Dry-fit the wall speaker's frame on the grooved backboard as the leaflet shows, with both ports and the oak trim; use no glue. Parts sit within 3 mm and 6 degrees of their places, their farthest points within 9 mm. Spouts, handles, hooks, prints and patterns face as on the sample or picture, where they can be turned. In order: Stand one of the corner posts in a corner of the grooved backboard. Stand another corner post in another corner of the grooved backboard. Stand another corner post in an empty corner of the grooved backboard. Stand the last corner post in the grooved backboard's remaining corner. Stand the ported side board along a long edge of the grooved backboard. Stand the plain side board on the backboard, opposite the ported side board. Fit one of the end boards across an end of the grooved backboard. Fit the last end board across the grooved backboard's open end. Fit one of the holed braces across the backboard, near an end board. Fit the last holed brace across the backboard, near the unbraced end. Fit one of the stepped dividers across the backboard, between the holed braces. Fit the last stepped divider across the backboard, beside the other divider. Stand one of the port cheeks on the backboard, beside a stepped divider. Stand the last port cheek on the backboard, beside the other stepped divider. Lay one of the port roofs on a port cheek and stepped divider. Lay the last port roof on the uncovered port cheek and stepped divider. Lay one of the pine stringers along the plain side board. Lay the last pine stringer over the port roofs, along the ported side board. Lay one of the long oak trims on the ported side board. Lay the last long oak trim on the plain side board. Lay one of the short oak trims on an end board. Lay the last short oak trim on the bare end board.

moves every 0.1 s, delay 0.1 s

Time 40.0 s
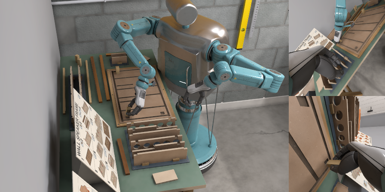C538 R483787590436577501520517404015t515531624i521562625m504561625e471716668 L559756567500600500600500491021t515471624i521435625m504435626e647732579

R502507500498500510500e503515493
R503509500499500508500t501514496i500492497m500495498e502516494
R502507500i500491497e500513497
R503504498500500501500t501515496e501510497
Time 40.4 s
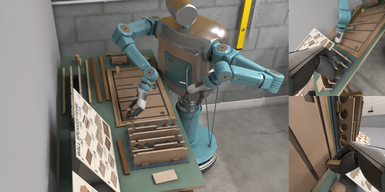C538 R483790590428570500518518403015t515531624i521561625m504561625e472721666 L559756566500600500600500491021t515471624i521435625m504435626e647733579

R504502497e501508498
R503500498498500497500e496506502
R500499500495500494500t501514496
R498500501494500492500i499493498
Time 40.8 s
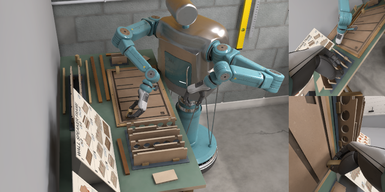C538 R484790589430571499518516403015t514531624i521561625m504561625e470724667 L559756567500600500600500491021t515471624i521435625m504435626e647732579

R498500501494500492500t502513496
R498500502495500492500i500494498
R497500502495499492500t503512497m500496499
R497500502494500492500
